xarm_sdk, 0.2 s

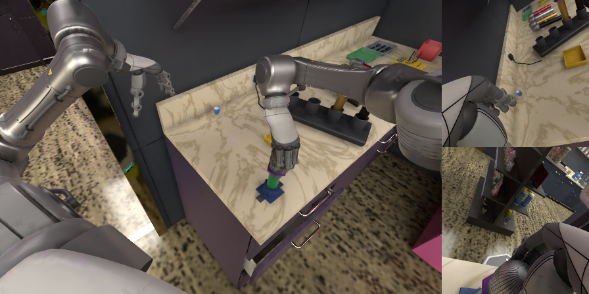R 542 110 175, -1 1 -100, -72 -70 0, 45, tips 14 21 134, 26 82 136, 7 82 135, -11 75 131. L 443 452 298, 0 0 -100, -100 0 0, 104, tips 9 10 133, 25 -112 135, 6 -113 135, -11 -113 131. Base. Camera 124 47 640, 58 36 -73, 52 -85 0
right.set_servo_cartesian([542.3, 109.5, 175.0, -179.8, 0.7, -45.7])
right.set_gripper_position(365)
right.move_thumb(13.7, 21.0, 134.0)
right.move_index(26.1, 81.9, 135.6)
right.move_middle(6.9, 81.6, 135.5)
right.move_ring(-11.2, 74.7, 131.4)
left.set_servo_cartesian([442.7, 452.4, 298.2, 179.9, -0.1, -90.0])
left.set_gripper_position(850)
left.move_thumb(8.8, 9.9, 133.1)
left.move_index(24.9, -112.5, 134.8)
left.move_middle(6.5, -112.5, 135.3)
left.move_ring(-11.4, -113.3, 131.3)
base.move(0.0, 0.0, 0.0)

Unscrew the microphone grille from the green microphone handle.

right.set_servo_cartesian([542.7, 108.8, 175.3, -180.1, 0.3, -18.7])
right.set_gripper_position(244)
right.move_thumb(17.7, 61.9, 119.8)
right.move_index(23.0, 55.6, 128.7)
right.move_middle(6.4, 66.4, 131.3)
left.set_servo_cartesian([442.4, 452.1, 298.4, 180.0, -0.1, -90.0])
base.move(0.1, -0.1, 0.0)
